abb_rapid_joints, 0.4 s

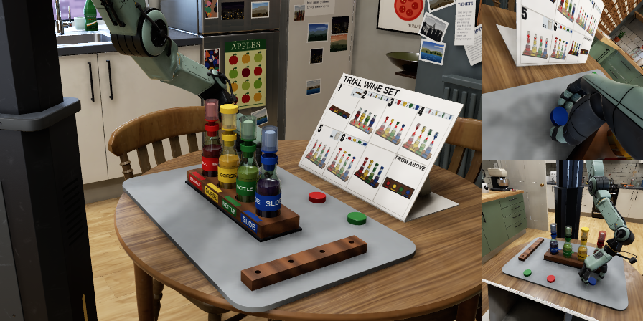R joints 13 32 35 -39 -72 107, 595 -245 31, 0 0 -100, -26 -97 0, 51, tips 19 21 149, 31 91 150, 8 91 150, -13 48 80. Torso joints 793. Base. Camera -754 -533 576, 91 22 -35, 23 -97 0
MoveAbsJ [12.9,31.6,34.6,-39.1,-72.4,106.6], vmax, fine, tool0;
g_MoveTo 50.9;
Set_thumb [19.3,21.0,148.7];
Set_index [30.8,90.9,150.2];
Set_middle [8.0,90.9,149.9];
Set_ring [-13.4,48.3,79.8];
Set_torso [793.1];
Set_base [0.0,0.0,0.0];

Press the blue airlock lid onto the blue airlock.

MoveAbsJ [13.0,31.8,34.2,-39.0,-72.2,106.6], vmax, fine, tool0;
g_MoveTo 37.0;
Set_thumb [19.3,28.4,148.8];
Set_index [30.9,82.8,150.3];
Set_middle [8.0,82.9,149.9];
Set_ring [-13.4,48.0,80.0];
Set_base [0.3,0.0,0.0];
